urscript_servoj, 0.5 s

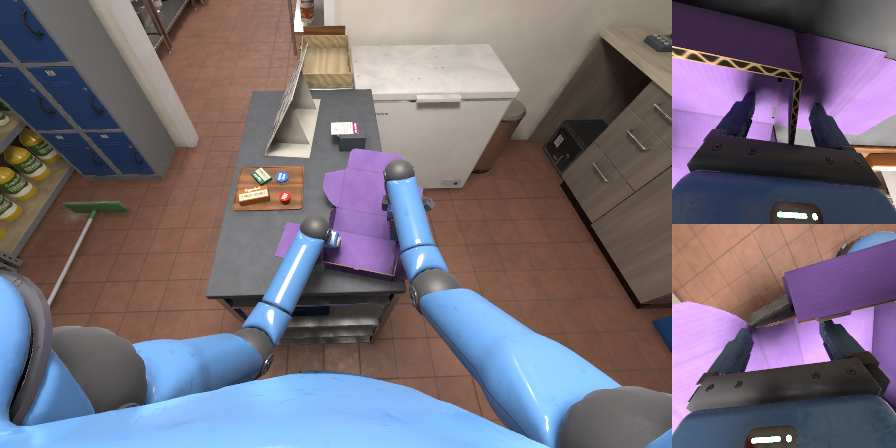R joints -12 33 63 -9 -100 -69, 613 -140 86, -2 -17 -99, -98 18 -1, 94. L joints -16 9 86 -3 -75 10, 557 89 19, 36 -4 -93, 11 99 0, 76. Torso joints 804. Base. Camera 99 7 837, 55 6 -83, 10 -99 0
servoj([-0.2079, 0.5835, 1.1060, -0.1635, -1.7442, -1.2009]) # right
rq_move(1) # right
servoj([-0.2843, 0.1636, 1.4982, -0.0597, -1.3009, 0.1782]) # left
rq_move(48) # left
set_torso([0.804])
set_base([0.000, 0.000, 0.0000])

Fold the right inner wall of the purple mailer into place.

servoj([-0.1962, 0.5292, 1.1775, -0.1319, -1.7509, -1.2097]) # right
servoj([-0.2851, 0.1494, 1.4777, -0.0637, -1.2525, 0.1826]) # left
set_base([0.000, 0.000, 0.0002])
